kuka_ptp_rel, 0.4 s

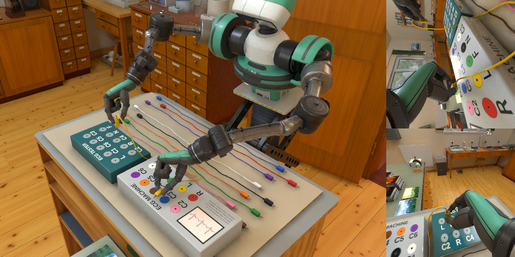R joints -66 147 77 81 60 -54 108, 725 -101 1013, 36 46 -81, 82 -57 3, 1, tips 15 36 124, 16 59 125, 6 45 63, -10 43 56, -22 42 51. L joints 86 31 -68 54 96 -42 -83, 776 170 928, 67 8 -74, -17 98 -6, 1, tips 15 -35 123, 16 -57 125, 7 -45 63, -10 -43 56, -22 -42 51. Torso joints 199. Camera 1235 738 1613, -60 -58 -55, -70 71 2

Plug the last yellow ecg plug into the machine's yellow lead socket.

R: PTP_REL {A1 7.74, A2 -7.54, A3 -4.80, A4 5.68, A5 4.71, A6 2.13, A7 -1.32}
R: GRIP(0.0)
L: PTP_REL {A1 -0.02, A2 0.06, A3 -0.02, A4 0.09, A5 0.00, A6 0.03, A7 0.04}
L: GRIP(0.1)
